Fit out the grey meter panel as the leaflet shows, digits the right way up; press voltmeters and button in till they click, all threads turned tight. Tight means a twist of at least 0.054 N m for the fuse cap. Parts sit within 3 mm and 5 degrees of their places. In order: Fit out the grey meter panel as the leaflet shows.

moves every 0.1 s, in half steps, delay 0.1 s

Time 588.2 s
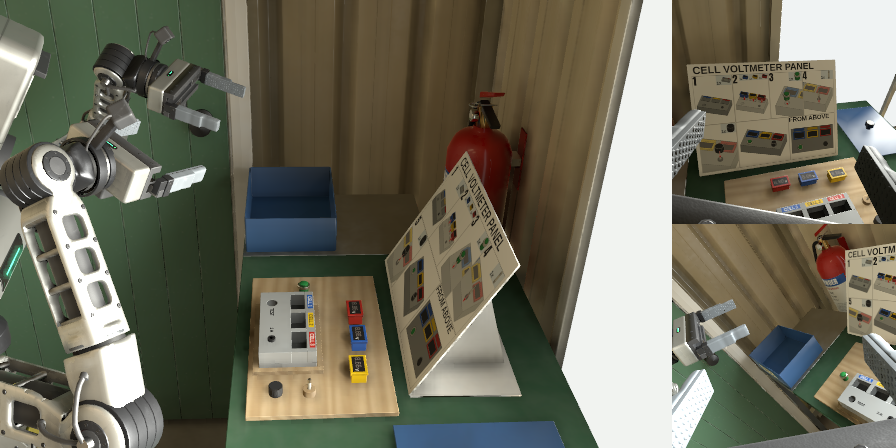C530 R444606476545523586580532450110e441654396 L454620552594526479475514404110e377659605

hold
L511520489499498504500
L528552473497494510480
L542576460496490513500
L548586455496488515500
L548588453496488515500
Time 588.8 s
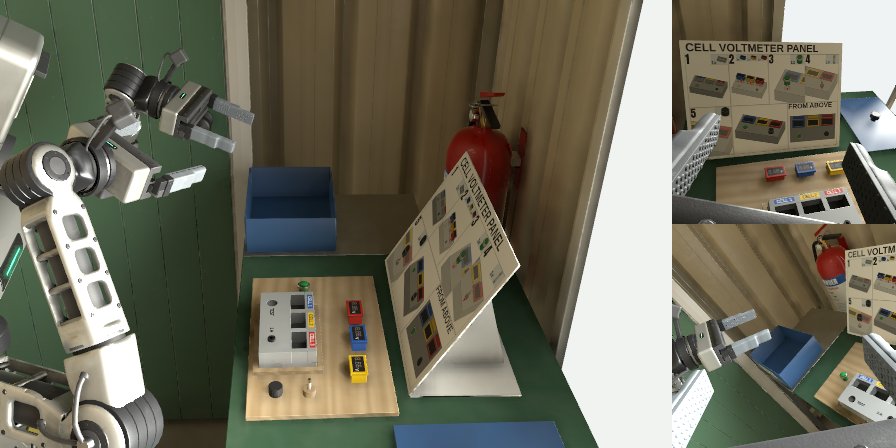C530 R444606476545523586580532450110e441654396 L461632545593532483479511403090e383661603

L548590455496488515500
L548590455498488516500
L548588453497488518500
L548588453496488515500
L548588453496488515500
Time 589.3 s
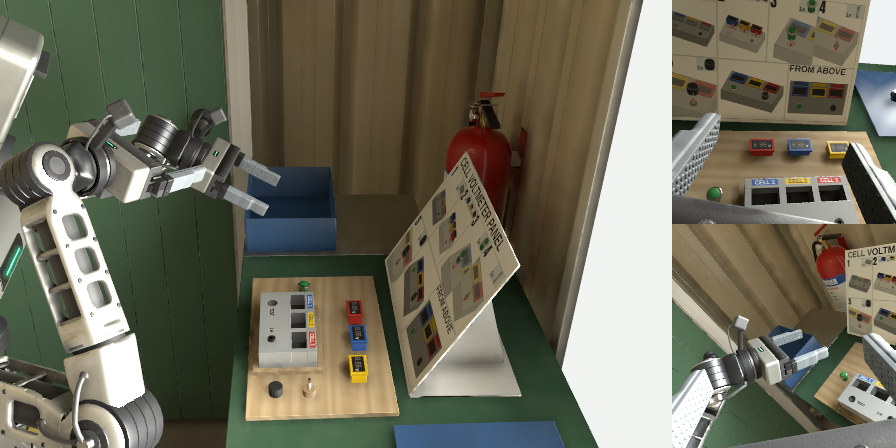C530 R444606476545523586580532450110e441654396 L474656533589546492489505401090e399670594

L548590455496486515500
L548588455496486513500
L546590455498486514500
L546588453498488514500
L543580456496488513500
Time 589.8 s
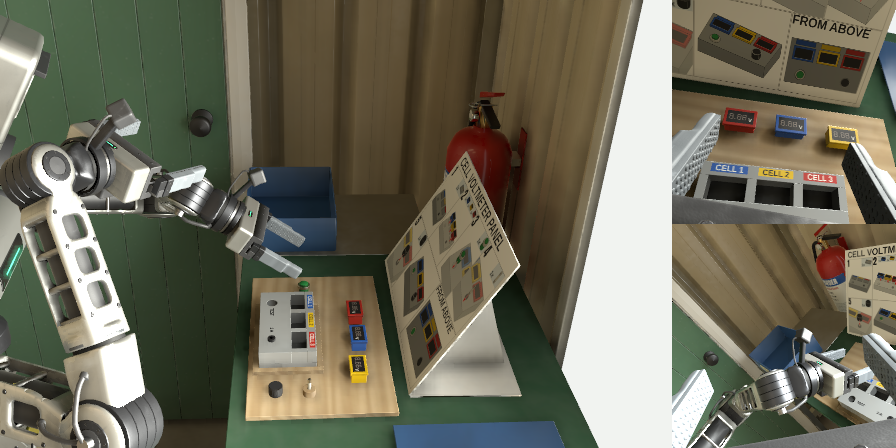C530 R444606476545523586580532450110e441654396 L487680521582557502501501400090e411679579

L539570463497488512500
L525546476498492508500
L509520490
hold
L499500502
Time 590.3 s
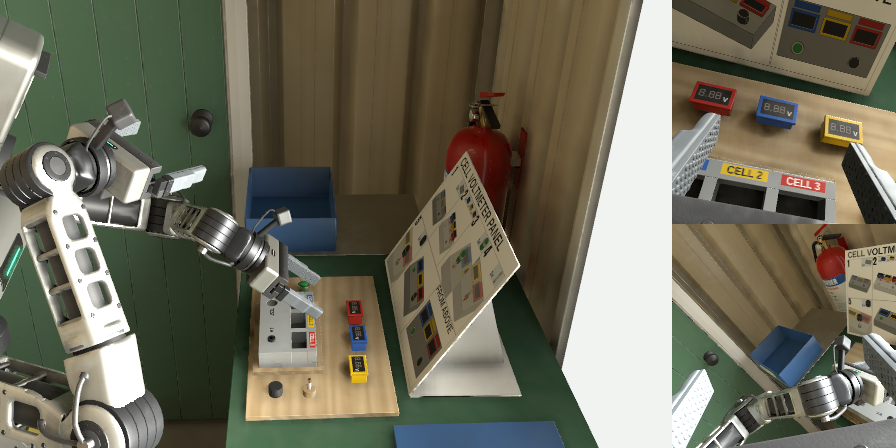C530 R444606476545523586580532450110e441654396 L494693514577563506508500400090e417684568

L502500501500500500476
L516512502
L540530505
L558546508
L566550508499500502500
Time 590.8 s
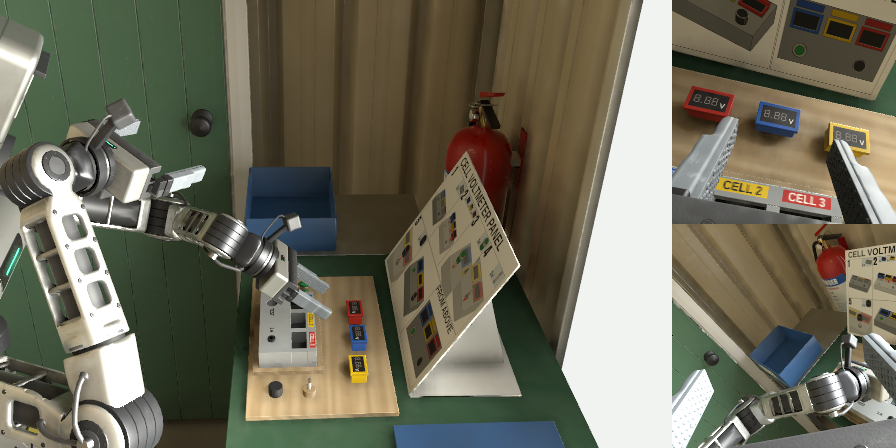C530 R444606476545523586580532450110e441654396 L497695515577563506508500400066e417685568

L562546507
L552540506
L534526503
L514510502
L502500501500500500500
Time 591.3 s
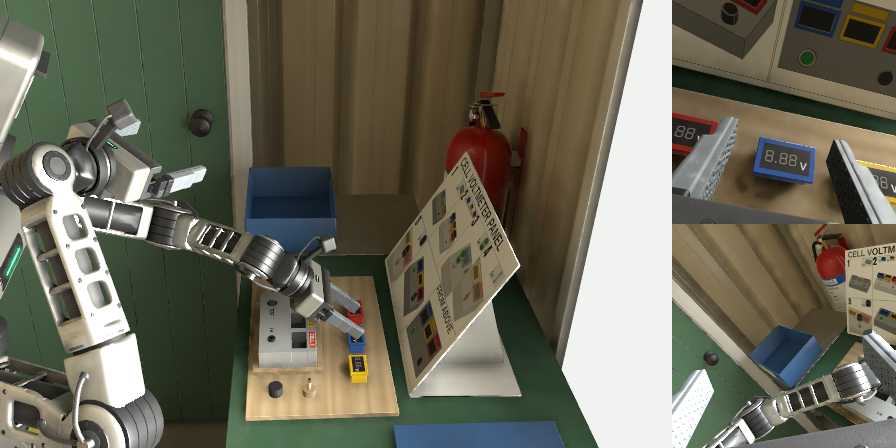C530 R444606476545523586580532450110e441654396 L512707516577564506508500400066e419686562

hold
hold
L492498483e506488502
L476498458e511478499
L474500460e511478499
L485500479
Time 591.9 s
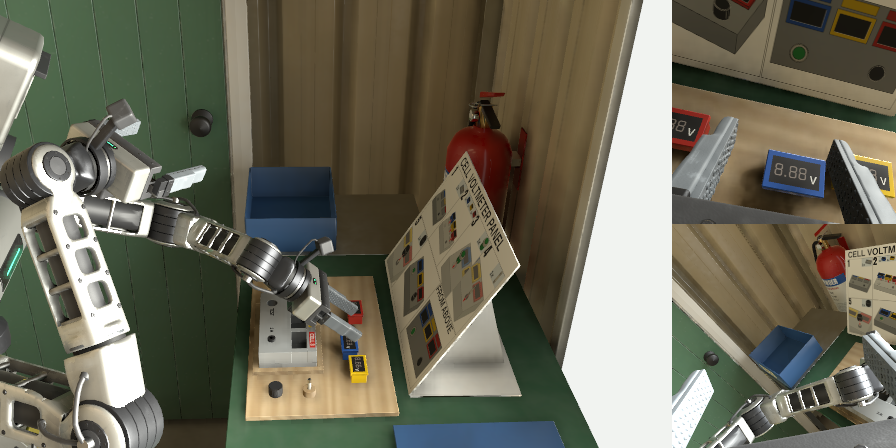C530 R444606476545523586580532450110e441654396 L511707514576564506508500400066e420684562

hold
hold
L500502500
L494514498500502500500
L490528497
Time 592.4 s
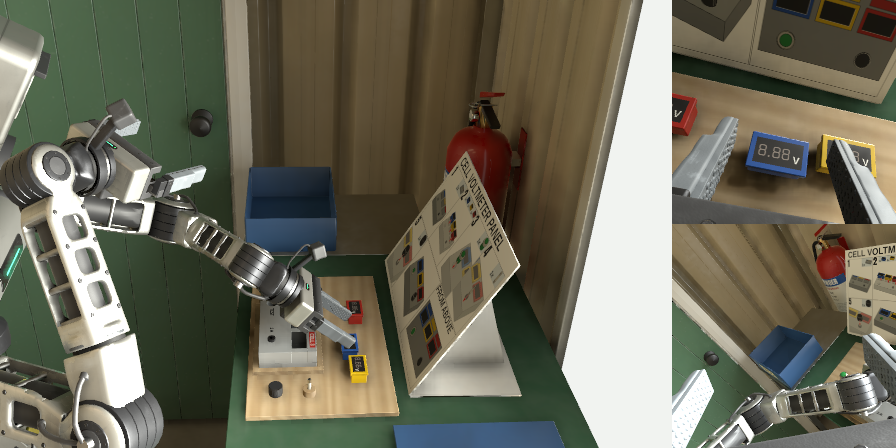C530 R444606476545523586580532450110e441654396 L508707510577564506508500400066e421683562

L492532500
L496528499
L498518499
hold
hold
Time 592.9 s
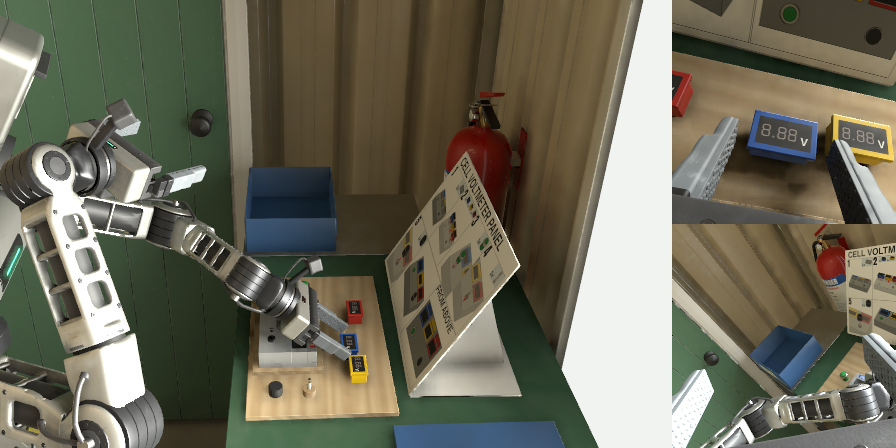C530 R444606476545523586580532450110e441654396 L506714510577564506508500400066e419686562

L500500500500500500474
hold
hold
hold
L500494500
L500470500
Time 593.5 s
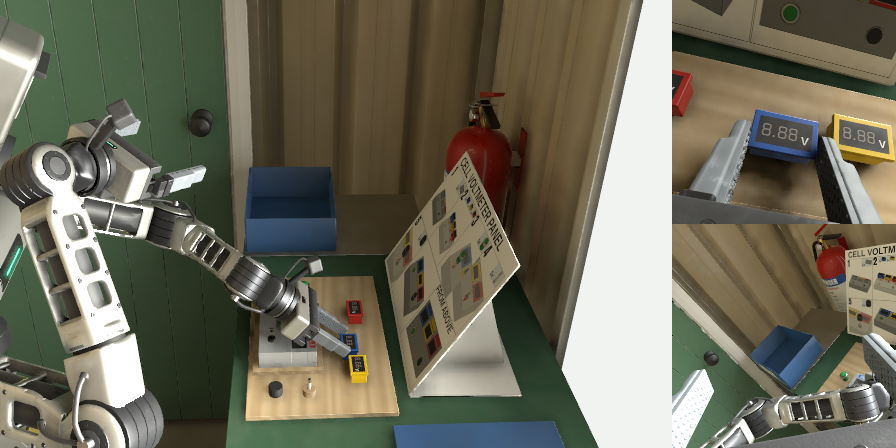C530 R444606476545523586580532450110e441654396 L506714510577564506508500400048e419686562

L497444503500500500490
L481432517
L461434537
L443458557
L431486568
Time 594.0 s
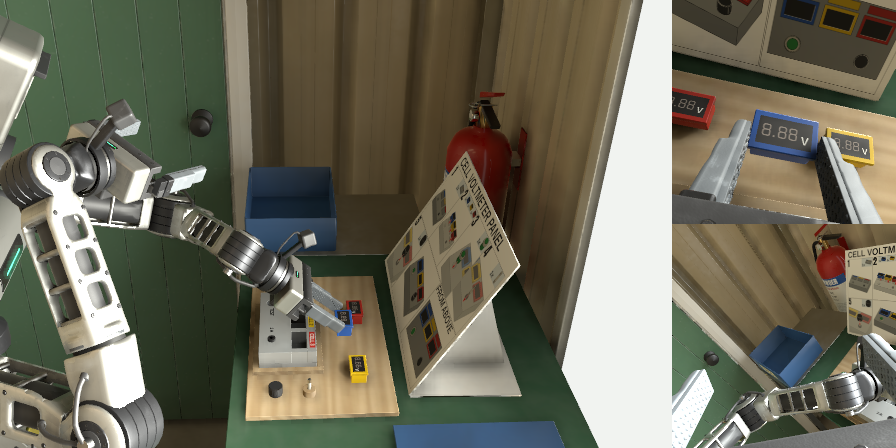C530 R444606476545523586580532450110e441654396 L504702512577564506507500400048e419681567

L425502575
L426504573
L441516556
L461526537
L480520519
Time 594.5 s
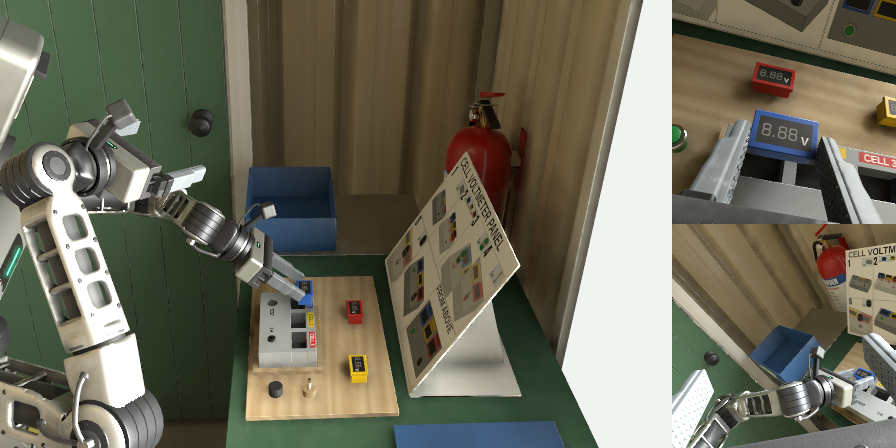C530 R444606476545523586580532450110e441654396 L484699531577564506507500400048e403681586

hold
hold
hold
L500504500
L502508501
L502512501
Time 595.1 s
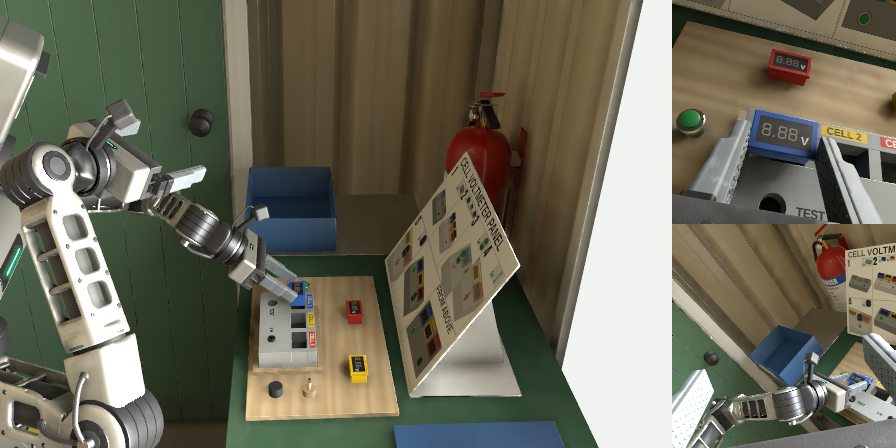C530 R444606476545523586580532450110e441654396 L482702533577564506507500400048e400682589

L500512500
L500518500
L500524500
L500518500
hold
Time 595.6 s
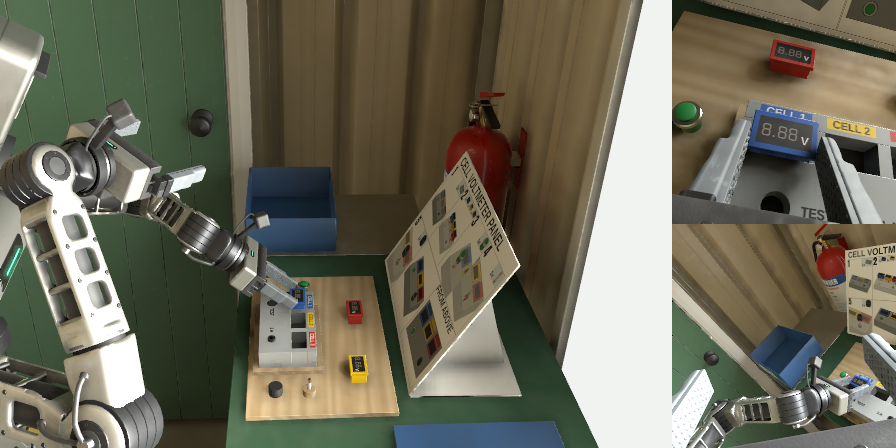C530 R444606476545523586580532450110e441654396 L482706533576564506507500400048e399684588

hold
L498500501500500500510
L498500501500500500508
L500500500
hold
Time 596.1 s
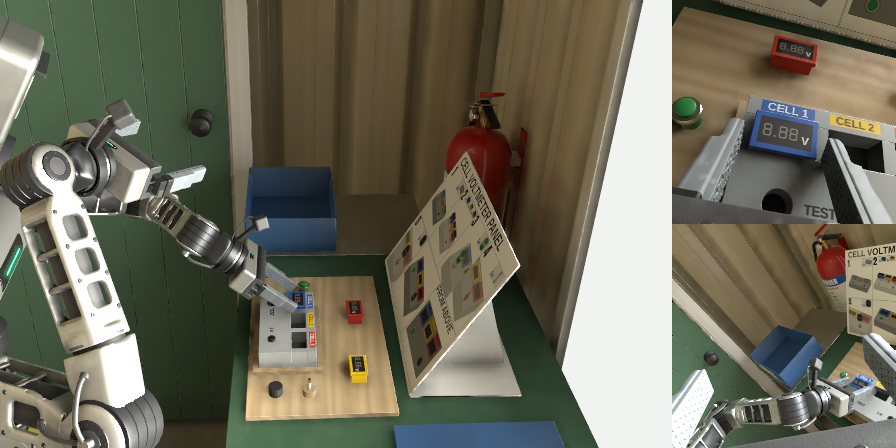C530 R444606476545523586580532450110e441654396 L482707534577564506508500400058e398684589

L508494500
L518486501e513484497
L520484501500500500476e514486495
hold
hold
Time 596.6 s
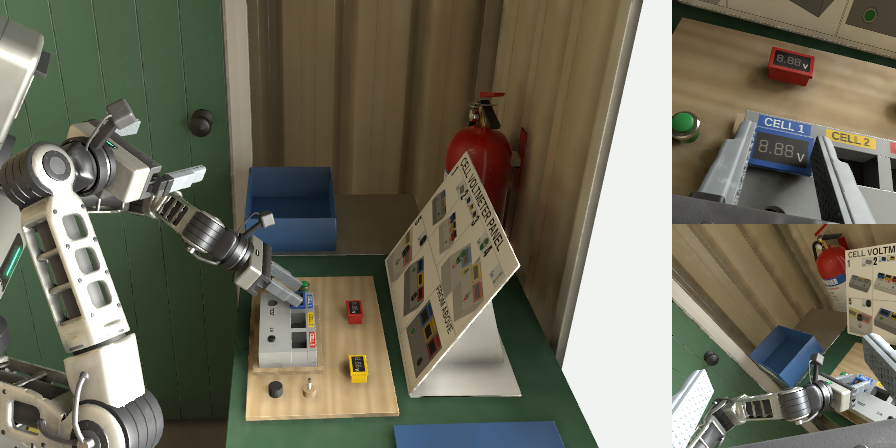C530 R444606476545523586580532450110e441654396 L485705534577564506508500400032e400682588

hold
L500506500
L500516500
L500524500
L498532499
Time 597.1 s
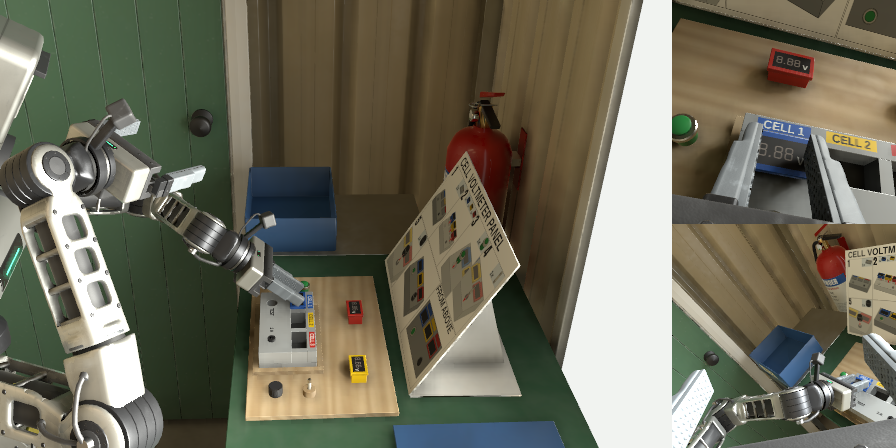C530 R444606476545523586580532450110e441654396 L485706534577563506508500400032e400683588

L498536501
hold
L497536503
hold
hold
L498514501
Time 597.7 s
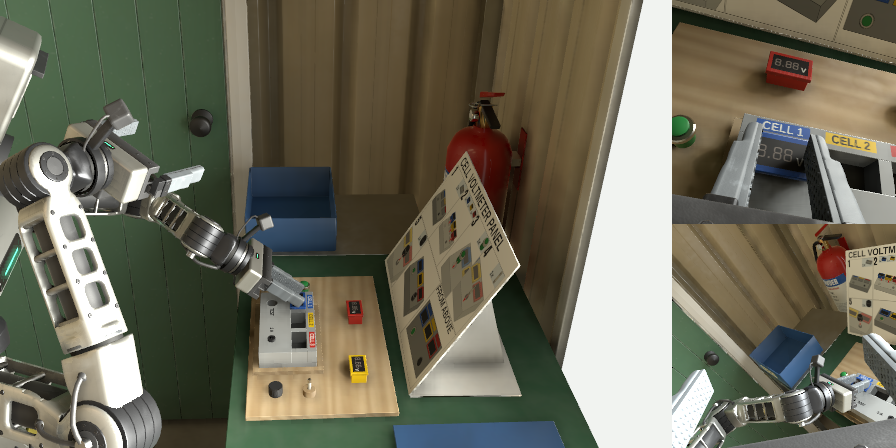C530 R443606476545523586580532450110e441654396 L485706534579561506507500400032e399684588

L501494498501500511534
L517472478
L534454453499500502500
L546464432
L557484420
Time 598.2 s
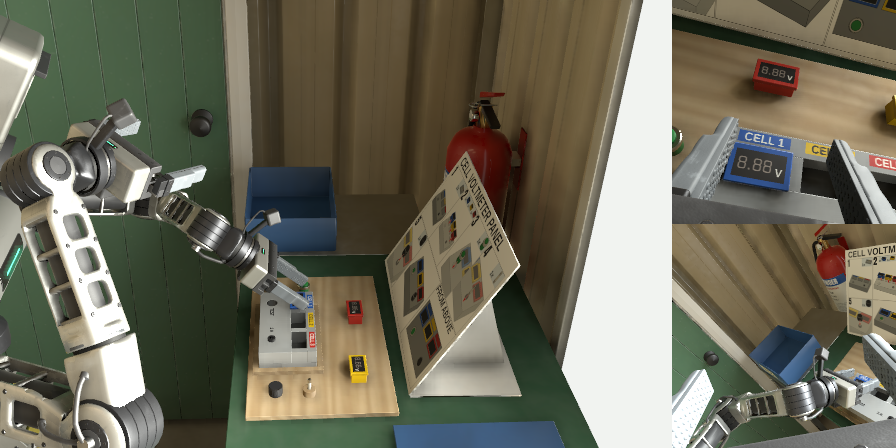C530 R444606476545523586580532450110e441654396 L488701529577564506507500400066e406682583

L561496413
L560502411501500498500
L559510413e550480418
L556522416e546462425
L548532430499500498500e536460439
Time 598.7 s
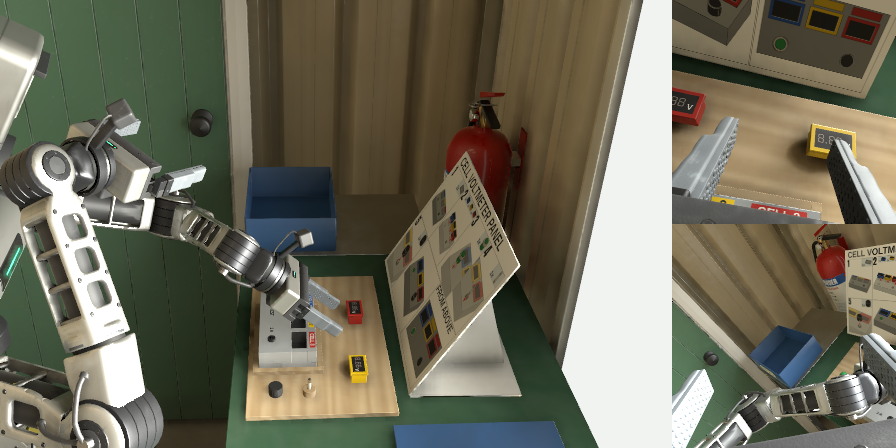C530 R444606476545523586580532450110e441654396 L504700506576564506508501400066e422680561

L535538449499500498500e524470453
L520526474e511484474
L507510491
hold
hold
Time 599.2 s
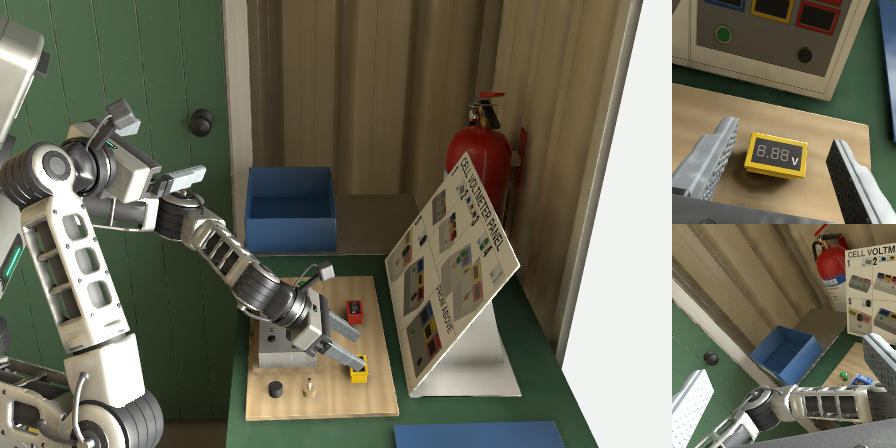C530 R444606476545523586580532450110e441654396 L512707495577563506508500400066e428673550

L506516502499500502500
L508532500
L506536500499500502500
L504528499
L502516499
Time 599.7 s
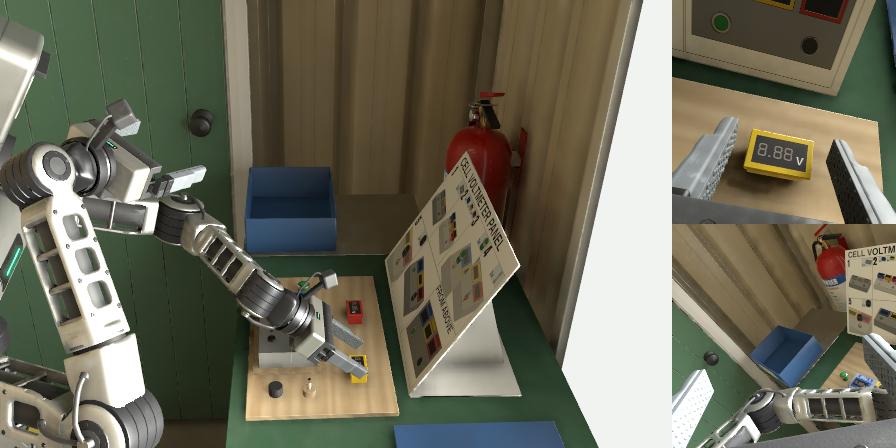C530 R444606476545523586580532450110e441654396 L513712495576564506508500400066e427675549

L500506500
hold
L500500500500500500474
L500500500
hold
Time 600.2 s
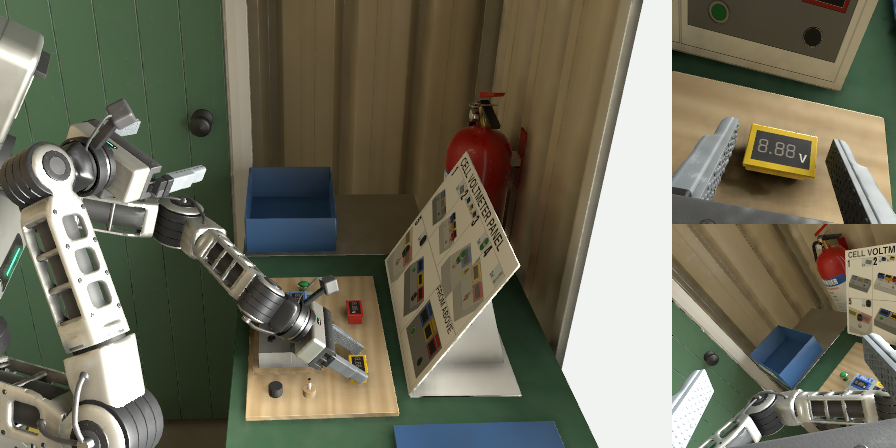C530 R444606476545523586580532450110e441654396 L513714495576564506508500400065e427676549

hold
L500494500
L500470500
L496442505
L477430523
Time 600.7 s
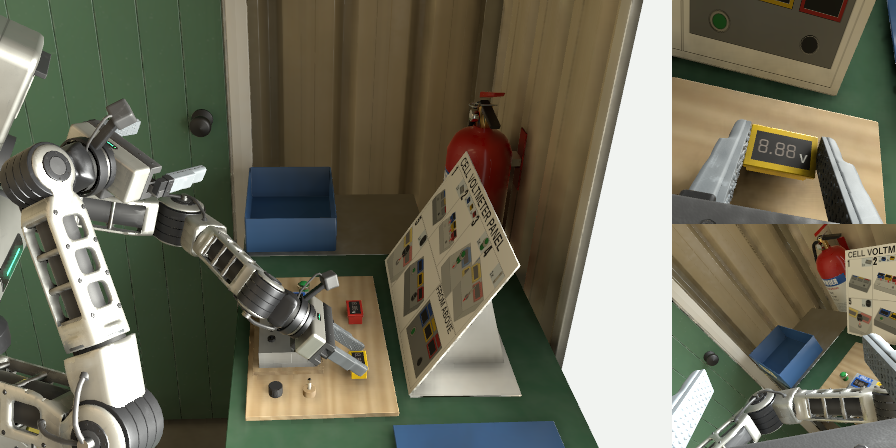C530 R444606476545523586580532450110e441654396 L513710495577564506508500400048e427675549

L453436541
L436460559
L425486568
L420502573
L420506571
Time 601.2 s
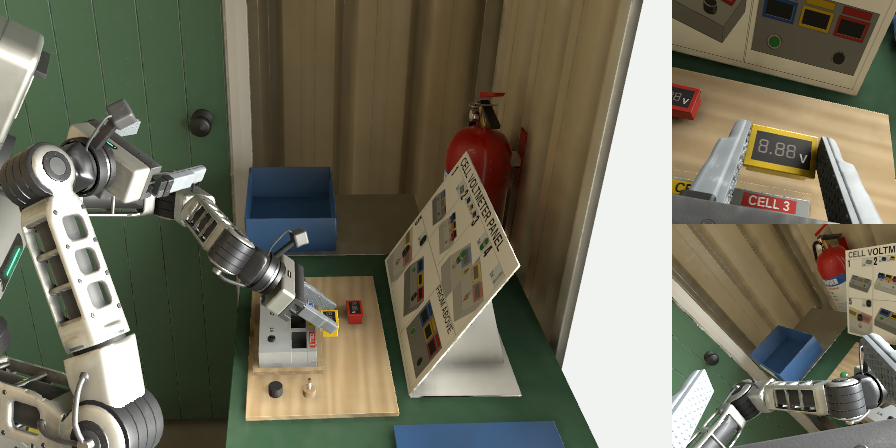C530 R444606476545523586580532450110e441654396 L498698508577564506508500400048e423671566

L436516557
L456526540e465504544
L478522521
hold
L498502499
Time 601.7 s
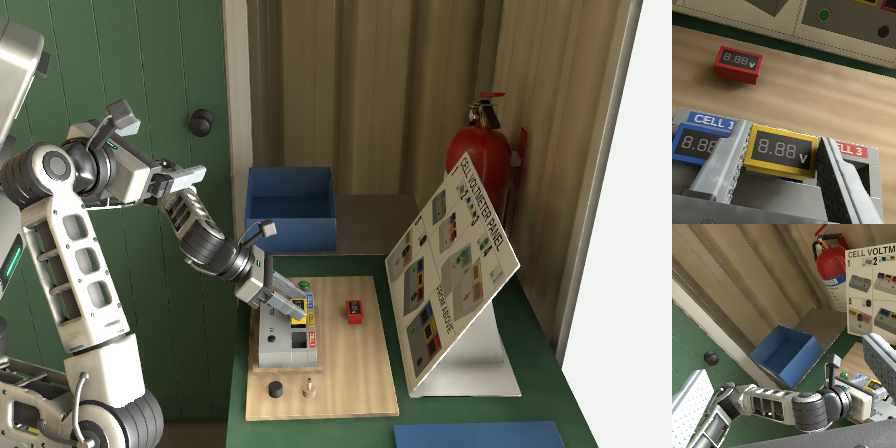C530 R444606476545523586580532450110e441654396 L486702520577564506508500400048e412673581

hold
hold
L502504501501500498500
L502508499
L500512500501500498500
L500512500
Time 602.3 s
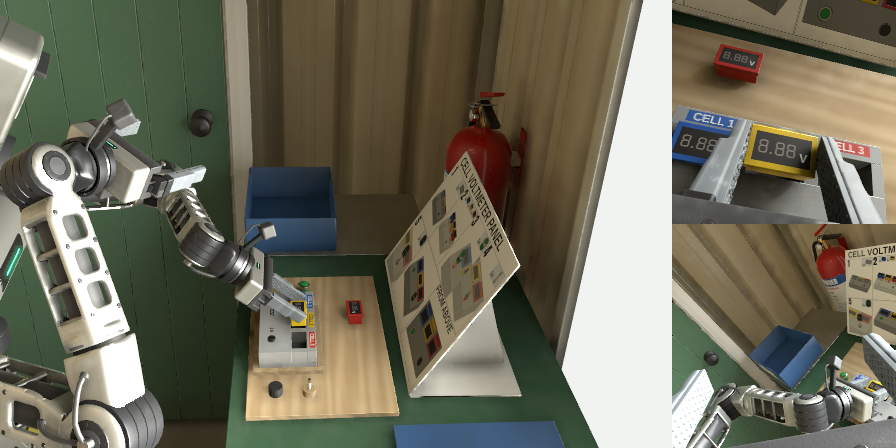C530 R444606476545523586580532450110e441654396 L486703520577564506508500400048e412673581

L500512500
L500512500
L500508500
hold
L500500500
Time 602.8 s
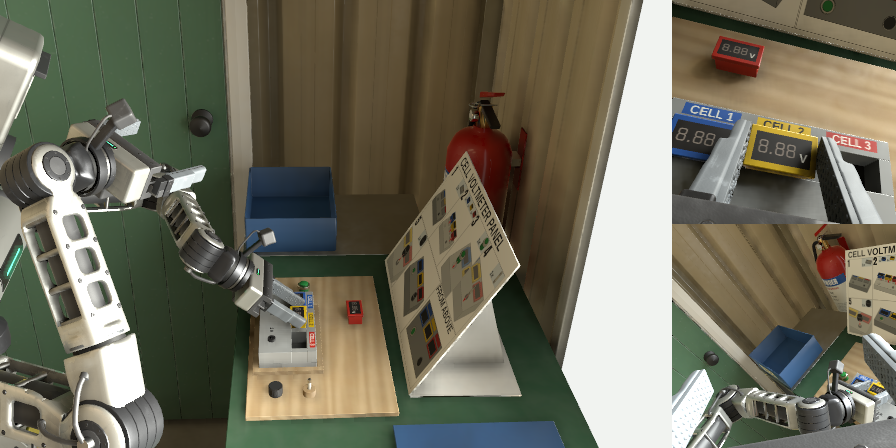C530 R444606476545523586580532450110e441654396 L486706519577563506508500400048e412675581

hold
L500500500500500500510
L500500500500500500508
hold
L498496499
L498492499500500500476
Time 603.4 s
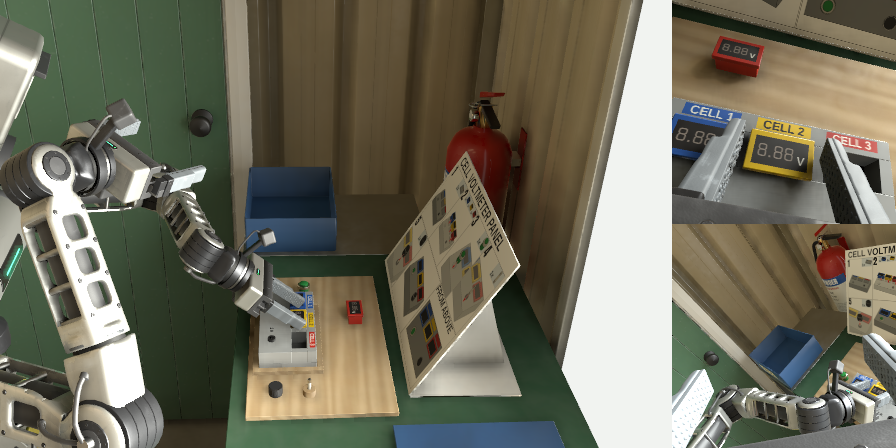C530 R444606476545523586580532450110e441654396 L486706519577563506508500400056e412675581

hold
hold
hold
L500502500
L500510500
L500520500
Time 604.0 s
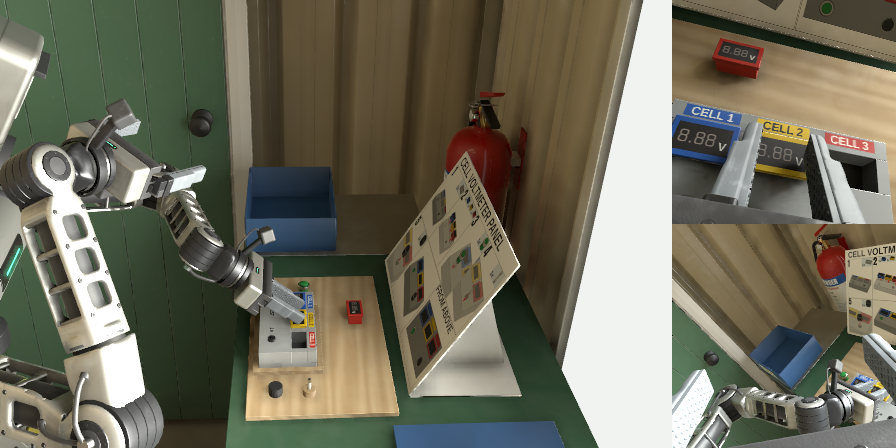C530 R444606476545523586580532450110e441654396 L486705519577563506508500400032e412675581

L500524500
L498534501
hold
L496534501
hold
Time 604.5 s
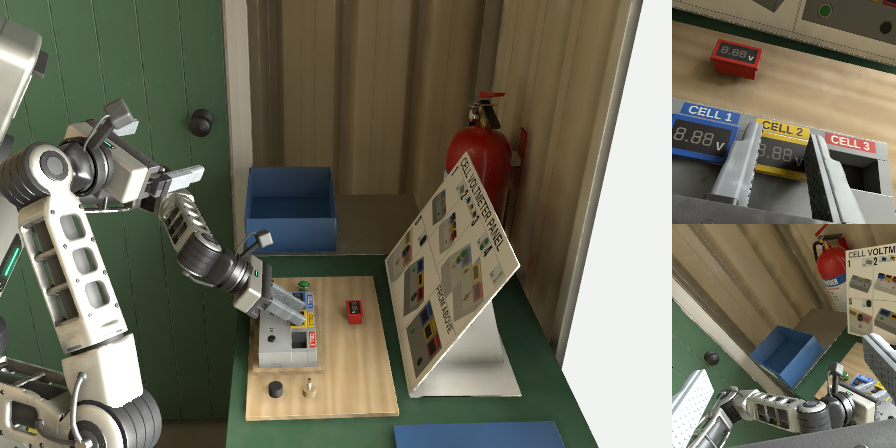C530 R443606476545523586580532450110e441654396 L486706519580560506508500400032e411676581

hold
L497514503
L501494504502500509534
L519472514500500508500
L539456525
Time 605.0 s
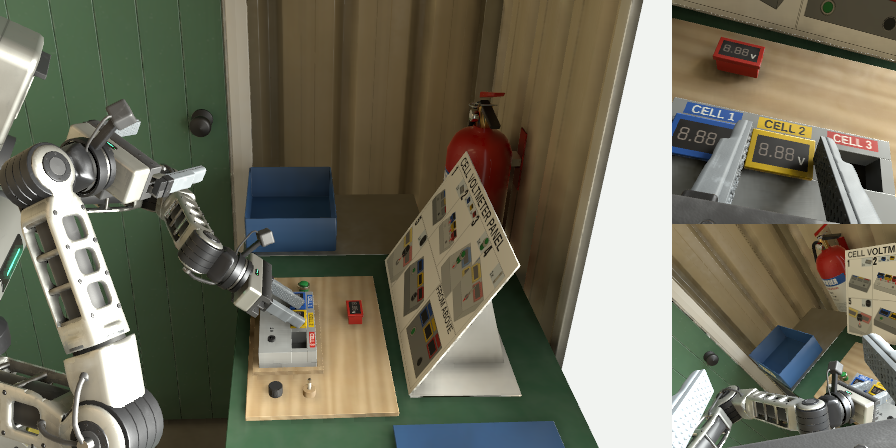C530 R444606476545523586580532450110e441654396 L486706520578562506508500400047e411676581

L556466538499500504500
L570488548499500504500
L575508550499500504500e507486496
L572522547499500504500
L558532539
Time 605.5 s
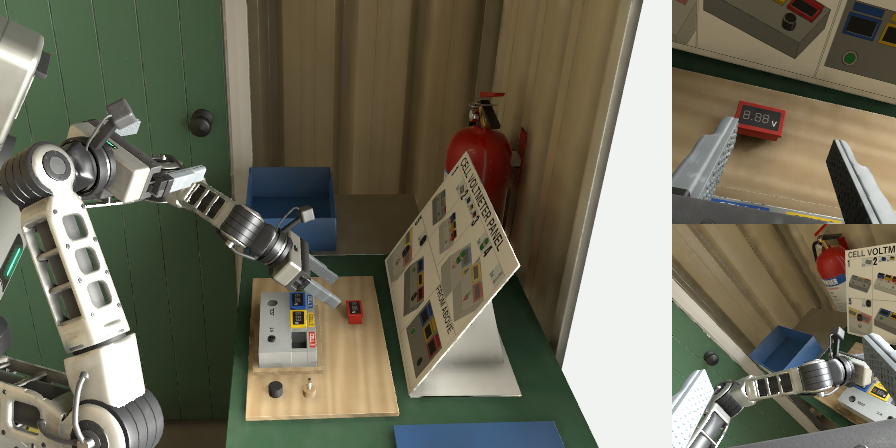C530 R444606476545523586580532450110e441654396 L503701531575566506508500400066e413670581

L541538530501500502500
L520526516
hold
L500500500
L500500500
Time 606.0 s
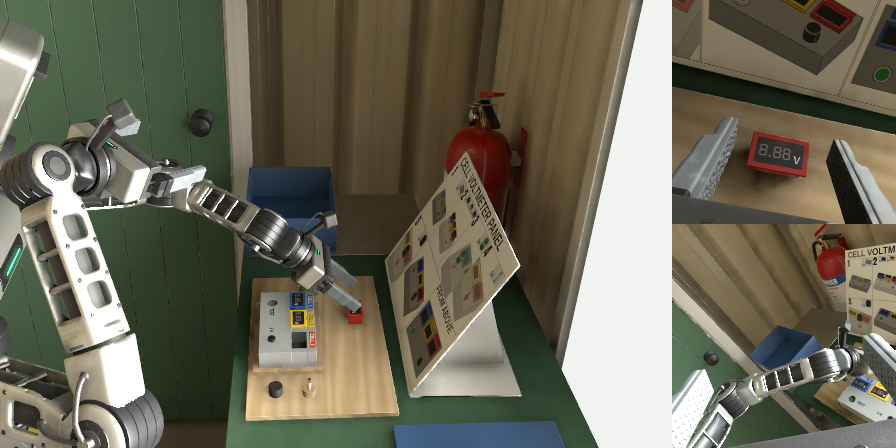C530 R444606476545523586580532450110e441654396 L511707536574567506508500400066e414672579

L502504501
L504516499
L507528498
L507532498
L504528499
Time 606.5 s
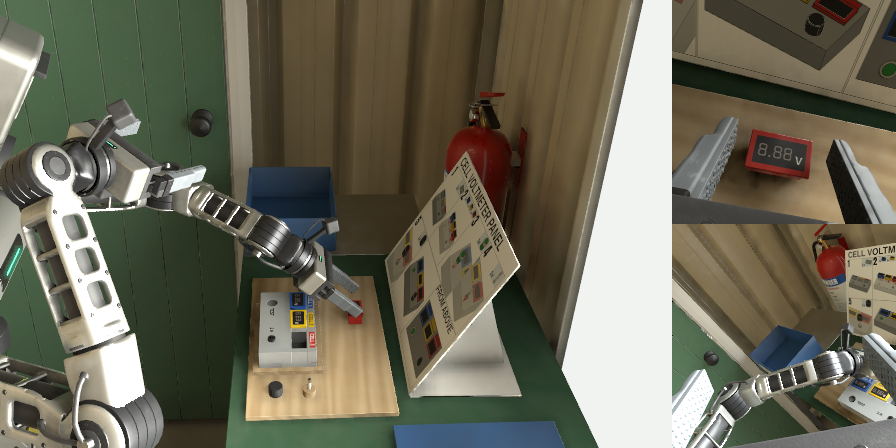C530 R444606476545523586580532450110e441654396 L512711536574567506508500400066e415673578

hold
L498506499
hold
L500500500500500500474
hold
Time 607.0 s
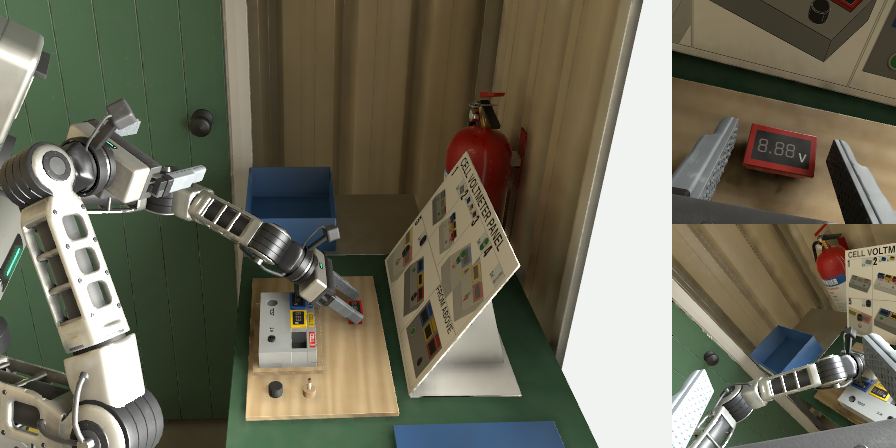C530 R444606476545523586580532450110e441654396 L512714536574567506508500400066e415675577

hold
hold
L500484500
L499454498
L486432484
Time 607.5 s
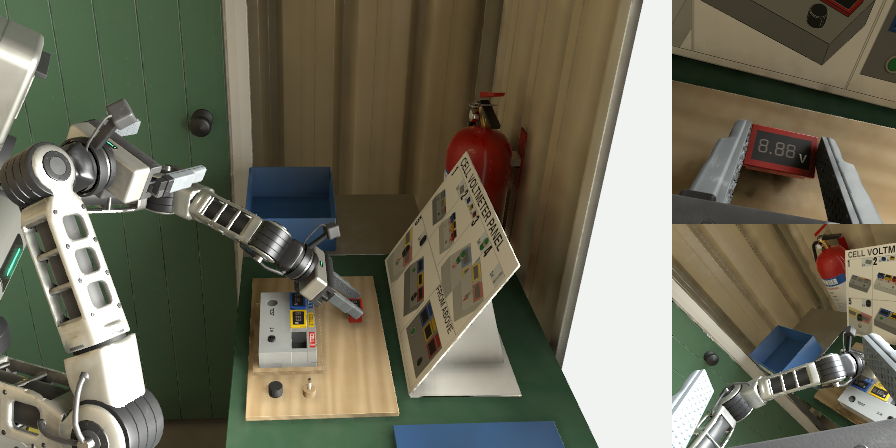C530 R444606476545523586580532450110e441654396 L512711536574567506508500400048e415674577

L468430460
L447450436
L435476420e512490487
L431496412
L430502410
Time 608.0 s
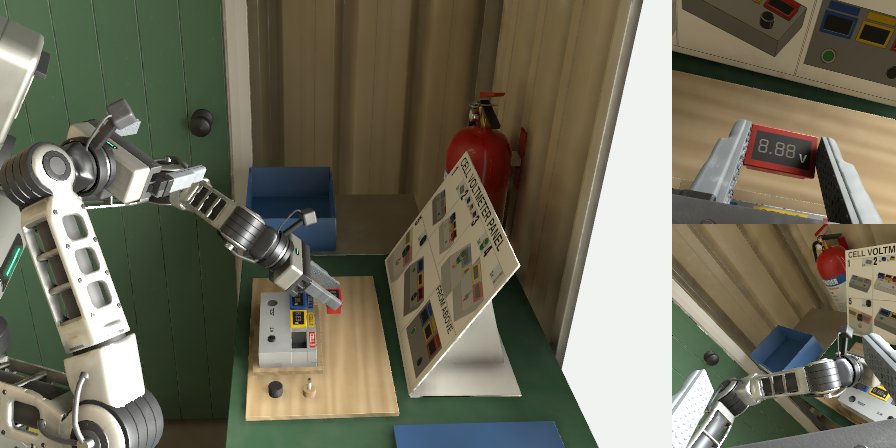C530 R444606476545523586580532450110e441654396 L502699524574567506508500400048e417669577

L437510420
L452522441
L470524465
L488514484
hold
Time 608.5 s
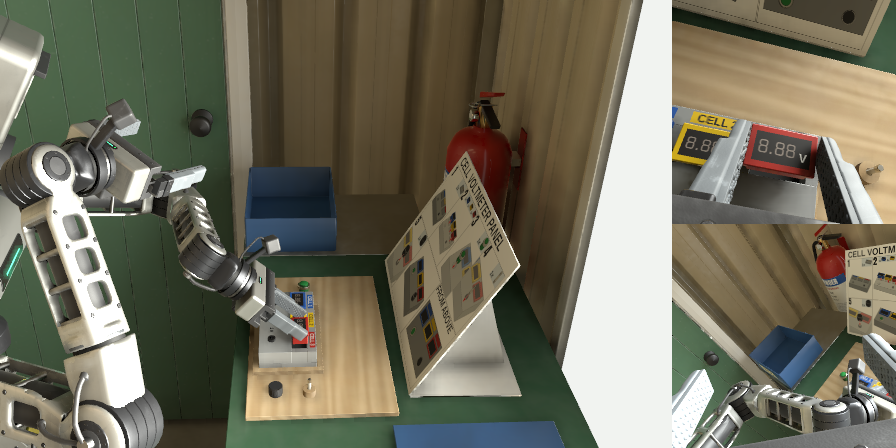C530 R444606476545523586580532450110e441654396 L487702506574567506508500400048e420673569

hold
hold
L500504500
L500506500
L500510500
L500512500
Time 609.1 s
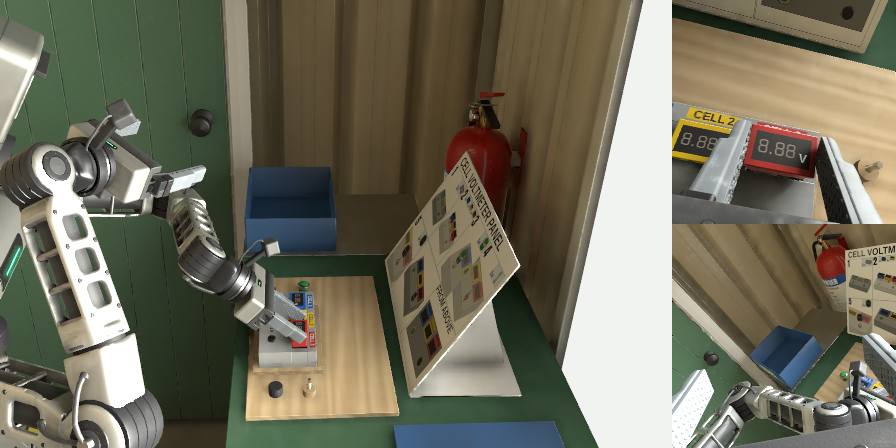C530 R444606476545523586580532450110e441654396 L487703505574567506508500400048e420673569

L500514500
L500514500
L499510502
hold
L500500500
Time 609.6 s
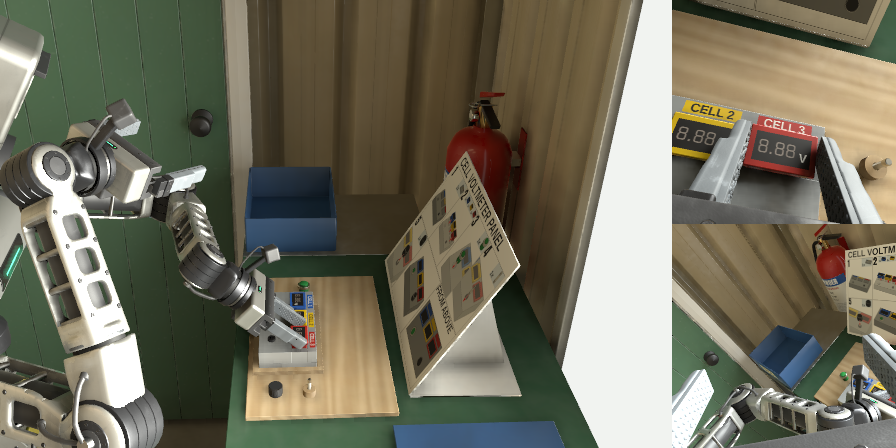C530 R444606476545523586580532450110e441654396 L487706505574567506508500400048e420675569

hold
L500500500500500500510
L500500500500500500508
L500498500
L500496500
L500492500
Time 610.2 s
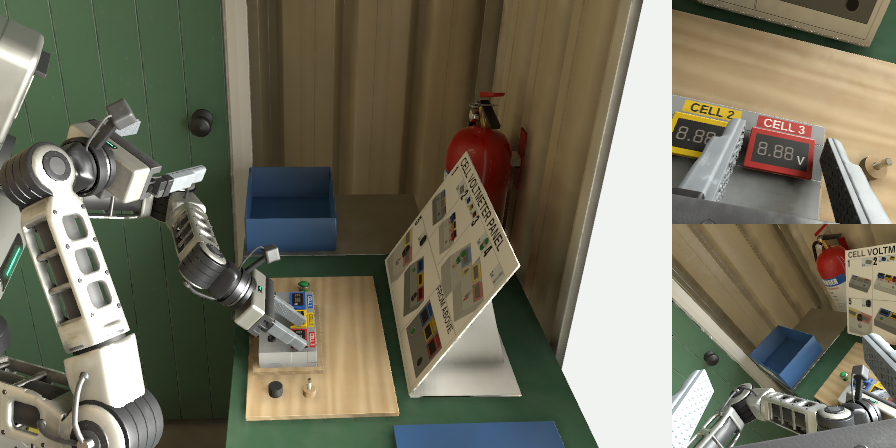C530 R444606476545523586580532450110e441654396 L487706505574567506508500400056e420675569

hold
hold
L500500500
L500500500500500500476
hold
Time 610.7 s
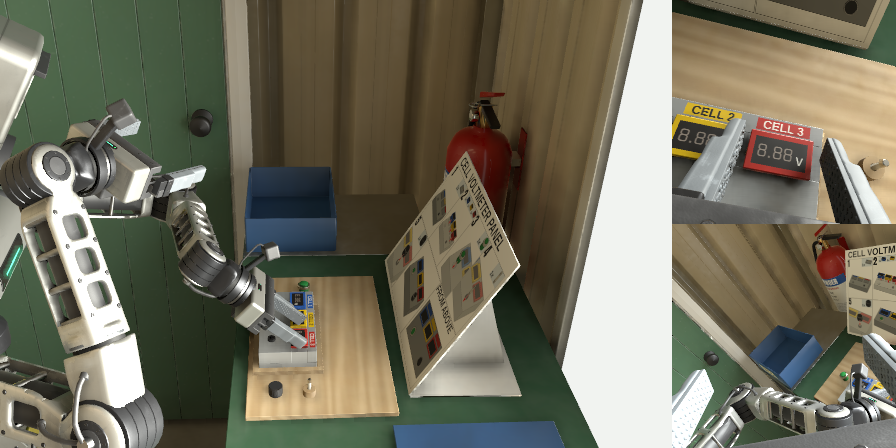C530 R444606476545523586580532450110e441654396 L487705505574567506508500400056e420674569

hold
hold
L500506500
L500514500
L500522500
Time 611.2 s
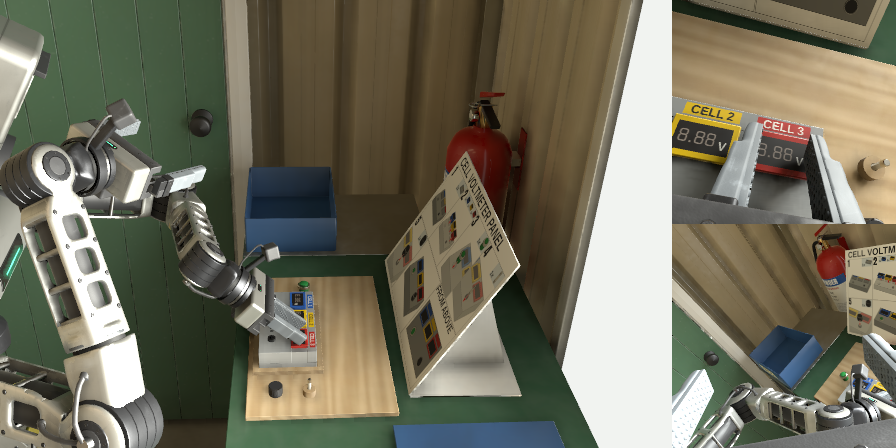C530 R444606476545523586580532450110e441654396 L487705505574567506508500400032e420674569

L498530499
L498534501
L498534501
hold
hold
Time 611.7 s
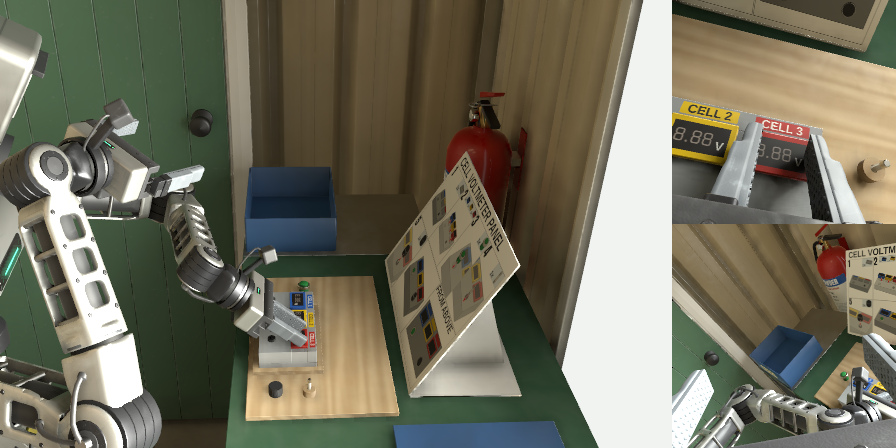C530 R443606476545523586580532450110e441654396 L488706505576564506508500400032e420676569

L497512503
L496492507500502508512
L500470531499504504500
L500454560498508499500e472466557
L497466586499512496500
